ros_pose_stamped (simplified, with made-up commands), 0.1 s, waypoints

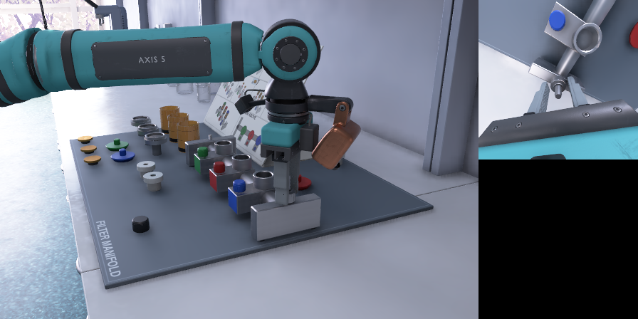R 889 -403 85, 0 0 -100, 73 68 0, 37. Base. Camera 571 -1005 391, 34 87 -35, 93 -37 -2
pose: {position: {x: 0.8893, y: -0.4034, z: 0.0854}, orientation: {x: 0.399, y: 0.917, z: -0.001, w: 0.002}}
gripper: {position: 0.0372}
base: {forward: 0.0000, left: 0.0000, turn_left: 0.000}

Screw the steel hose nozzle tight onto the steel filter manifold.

pose: {position: {x: 0.8896, y: -0.4032, z: 0.0859}, orientation: {x: 0.078, y: 0.997, z: 0.000, w: 0.001}}
